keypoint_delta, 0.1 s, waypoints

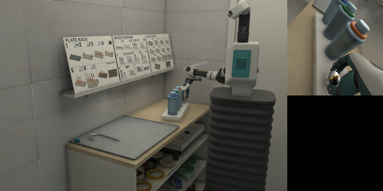R 341 576 2247, -1 100 1, -76 0 -65, 30, tips 15 23 124, 25 68 126, 6 69 126, -10 43 56, -22 42 51. Base. Camera 654, 0 24 97, 100 0 0

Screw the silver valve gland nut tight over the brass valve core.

R499500500500500474506500527t502521494i498489497m500491497r500500500l500500500 B500500500
